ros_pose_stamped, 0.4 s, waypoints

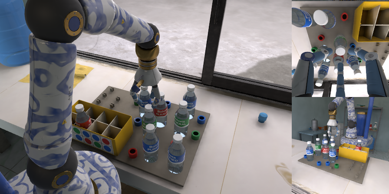R 452 48 211, 0 1 -100, 23 97 1, 47, tips 0 -31 146, 27 16 146, -27 16 147. Base. Camera -18 -388 748, 56 54 -63, 67 -74 -3
pose: {position: {x: 0.4519, y: 0.0478, z: 0.2109}, orientation: {x: -0.116, y: -0.993, z: -0.003, w: 0.000}}
gripper: {position: 0.0474}
thumb: {thumb_x: 0.0000, thumb_y: -0.0315, thumb_z: 0.1463}
index: {index_x: 0.0275, index_y: 0.0157, index_z: 0.1463}
middle: {middle_x: -0.0275, middle_y: 0.0164, middle_z: 0.1470}
base: {forward: 0.0000, left: 0.0000, turn_left: 0.000}

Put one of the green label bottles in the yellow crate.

pose: {position: {x: 0.4523, y: 0.0479, z: 0.2027}, orientation: {x: -0.117, y: -0.993, z: -0.003, w: 0.002}}
gripper: {position: 0.0442}
thumb: {thumb_x: 0.0000, thumb_y: -0.0295, thumb_z: 0.1463}
index: {index_x: 0.0255, index_y: 0.0147, index_z: 0.1463}
middle: {middle_x: -0.0245, middle_y: 0.0144, middle_z: 0.1460}
base: {forward: 0.0001, left: 0.0001, turn_left: 0.000}
